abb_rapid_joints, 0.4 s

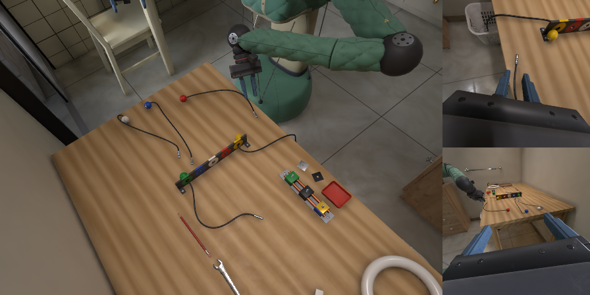R joints 33 68 -28 122 -53 36 -59, 680 -248 948, 35 92 -15, 93 -32 18, 110. L joints 96 65 -105 138 -125 110 132, 582 375 806, 30 57 -77, 88 -47 0, 26. Torso joints 477. Camera 1079 893 1642, -27 -43 -86, -74 66 -10
T_ROB_R: MoveAbsJ [33.1,67.8,-28.2,122.3,-52.5,36.3,-59.2], vmax, fine, tool0;
T_ROB_R: g_MoveTo 110.0;
T_ROB_L: MoveAbsJ [95.8,65.0,-104.8,137.7,-124.9,109.6,131.5], vmax, fine, tool0;
T_ROB_L: g_MoveTo 25.7;
Set_torso [477.0];

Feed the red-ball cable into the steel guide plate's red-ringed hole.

T_ROB_R: MoveAbsJ [33.2,67.7,-28.3,122.3,-52.6,36.3,-59.2], vmax, fine, tool0;
T_ROB_L: MoveAbsJ [95.7,65.2,-104.8,137.6,-125.0,109.4,131.4], vmax, fine, tool0;
